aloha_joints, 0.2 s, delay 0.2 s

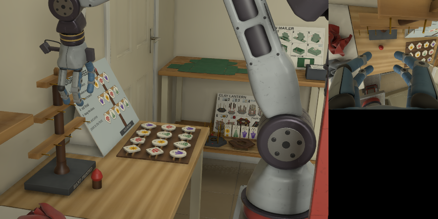R joints -2 17 98 -17 63 97, 825 -50 299, 6 -26 -96, 2 -97 26, 50, tips 19 -33 147, 18 33 147, -18 33 147, -18 -33 147. Torso joints 385. Base. Camera 315 976 614, 25 -92 -30, -96 -27 2
[-0.028, 0.290, 1.707, -0.295, 1.107, 1.696, 0.40, 0.019, -0.033, 0.147, 0.018, 0.033, 0.147, -0.018, 0.033, 0.147, -0.018, -0.033, 0.147, 0.385, 0.000, 0.000, 0.000]

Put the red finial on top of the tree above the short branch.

[-0.050, 0.291, 1.807, -0.419, 1.012, 1.500, 0.40, 0.019, -0.033, 0.147, 0.018, 0.033, 0.147, -0.018, 0.033, 0.147, -0.018, -0.033, 0.147, 0.385, 0.000, 0.000, 0.000]
